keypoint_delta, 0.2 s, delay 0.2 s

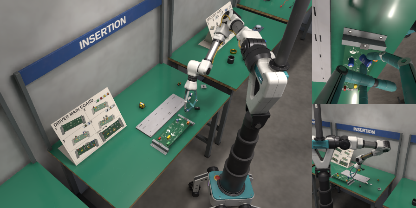R 201 1412 1335, -14 91 -40, 59 -25 -77, 41, tips 0 53 154, 12 6 202, -12 5 201. Base. Camera 1513, 0 71 70, 100 0 0

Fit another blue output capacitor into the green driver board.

R454514515564486441530465468t500500500i492499498m507499498
